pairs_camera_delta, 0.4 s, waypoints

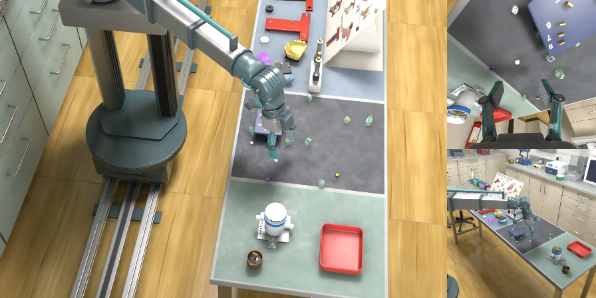R 168 -8 1794, 23 71 67, 63 -63 46, 69. Base. Camera 2367, -1 -60 -80

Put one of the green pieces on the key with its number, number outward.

position x=+21 y=-31 z=+41 rotation rx=+12.1 ry=+11.0 rz=+27.7 grip=-40 | base forward=+0 left=+0 turn_left=+0.0
